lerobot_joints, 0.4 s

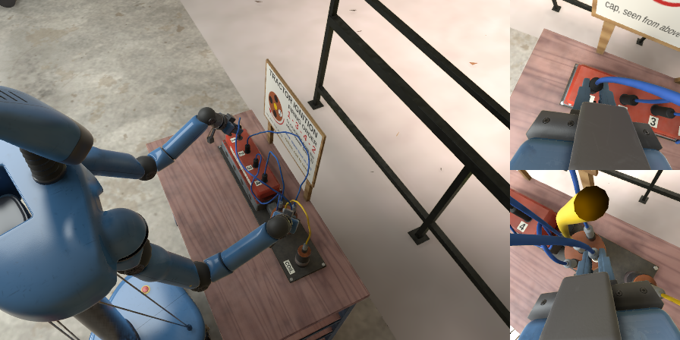R joints 16 19 101 25 -88 -34, 640 -276 975, 59 27 -76, 41 -91 -1, 16. L joints 0 34 78 3 -72 -4, 765 201 984, 65 -6 -76, -8 -100 0, 21. Torso joints 684. Base. Camera 41 -757 2319, 39 45 -81, 77 -64 1
{"right_j1.pos": 15.8, "right_j2.pos": 19.0, "right_j3.pos": 101.2, "right_j4.pos": 25.0, "right_j5.pos": -87.7, "right_j6.pos": -33.6, "right_grip.pos": 17, "left_j1.pos": -0.2, "left_j2.pos": 34.0, "left_j3.pos": 78.3, "left_j4.pos": 3.3, "left_j5.pos": -72.0, "left_j6.pos": -4.3, "left_grip.pos": 22, "t1.pos": 684.4, "forward.pos": 0.0, "left.pos": 0.0, "turn_left.pos": 0.0}

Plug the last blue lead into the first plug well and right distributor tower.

{"right_j1.pos": 15.7, "right_j2.pos": 18.5, "right_j3.pos": 101.0, "right_j4.pos": 25.0, "right_j5.pos": -87.0, "right_j6.pos": -33.8, "right_grip.pos": 0, "left_j1.pos": -0.2, "left_j2.pos": 33.8, "left_j3.pos": 77.6, "left_j4.pos": 3.3, "left_j5.pos": -71.1, "left_j6.pos": -4.4, "left_grip.pos": 0, "t1.pos": 684.4, "forward.pos": 0.2, "left.pos": 0.0, "turn_left.pos": 0.0}
